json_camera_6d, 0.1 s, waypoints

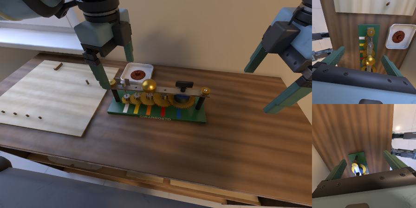R 221 -40 268, -1 61 79, -12 79 -61, 110. L -98 -91 334, 1 61 79, 35 -75 56, 110. Base. Head 9 52. Camera 1195, 0 -61 -79
{"right": {"position": [0.221, -0.040, 0.268], "rotation": [0.993, 0.096, -0.066, -0.116, 0.786, -0.607], "gripper": 0.110}, "left": {"position": [-0.098, -0.091, 0.334], "rotation": [-0.935, -0.274, 0.224, 0.354, -0.746, 0.564], "gripper": 0.110}, "base": [0.000, 0.000, 0.000], "head": [0.163, 0.915]}

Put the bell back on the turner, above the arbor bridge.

{"right": {"position": [0.221, -0.040, 0.267], "rotation": [0.994, 0.092, -0.066, -0.113, 0.788, -0.605], "gripper": 0.110}, "left": {"position": [-0.149, -0.090, 0.317], "rotation": [-0.965, -0.207, 0.162, 0.263, -0.768, 0.584], "gripper": 0.110}, "base": [-0.001, 0.000, 0.001], "head": [0.161, 0.915]}
